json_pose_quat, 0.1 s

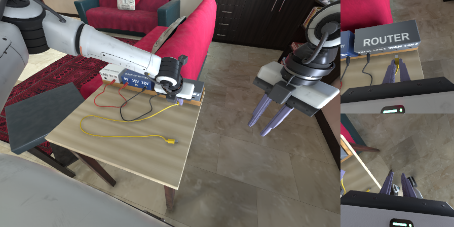R 460 -120 157, 0 0 -100, -59 -81 1, 29. L 579 160 54, 50 2 -86, 4 -100 0, 14. Base. Camera 143 29 483, 62 24 -75, 37 -93 0
{"right": {"position": [0.460, -0.120, 0.157], "rotation": [0.003, 0.952, -0.307, -0.001], "gripper": 0.029}, "left": {"position": [0.579, 0.160, 0.054], "rotation": [0.006, -0.965, -0.021, -0.260], "gripper": 0.014}, "base": [0.000, 0.000, 0.000]}

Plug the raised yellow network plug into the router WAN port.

{"left": {"position": [0.589, 0.160, 0.054], "gripper": 0.000}}
